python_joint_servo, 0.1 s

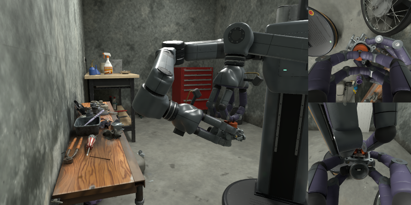R joints 85 58 -99 81 151 -97 -24, 527 -233 120, -55 71 -44, 77 64 8, 53, tips 22 -36 176, 22 36 175, -22 11 174, -22 -16 173. L joints 75 1 -80 99 72 -97 -111, 499 -234 157, 8 -8 -99, 91 -41 11, 1, tips 22 10 156, 22 -10 156, -22 -7 154, -22 7 154. Torso joints 488. Camera 1171 -130 337, -86 -47 -18, -48 88 0
right.servo_j([1.481, 1.016, -1.729, 1.412, 2.630, -1.690, -0.415])
right.gripper.move(0.053)
right.move_thumb(0.022, -0.036, 0.176)
right.move_index(0.022, 0.036, 0.175)
right.move_middle(-0.022, 0.011, 0.174)
right.move_ring(-0.022, -0.016, 0.173)
left.servo_j([1.316, 0.022, -1.391, 1.722, 1.250, -1.700, -1.929])
left.gripper.move(0.001)
left.move_thumb(0.022, 0.010, 0.156)
left.move_index(0.022, -0.010, 0.156)
left.move_middle(-0.022, -0.007, 0.154)
left.move_ring(-0.022, 0.007, 0.154)
torso.move(0.488)

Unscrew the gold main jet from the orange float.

right.servo_j([1.483, 1.019, -1.729, 1.414, 2.630, -1.691, -0.415])
right.gripper.move(0.038)
right.move_thumb(0.021, -0.012, 0.168)
right.move_index(0.024, 0.004, 0.163)
right.move_middle(-0.020, -0.003, 0.168)
right.move_ring(-0.021, -0.009, 0.171)
left.servo_j([1.279, 0.007, -1.359, 1.694, 1.212, -1.722, -1.547])
left.gripper.move(0.000)
left.move_thumb(0.022, 0.000, 0.149)
left.move_index(0.022, 0.007, 0.144)
left.move_middle(-0.022, 0.006, 0.146)
left.move_ring(-0.022, -0.007, 0.145)
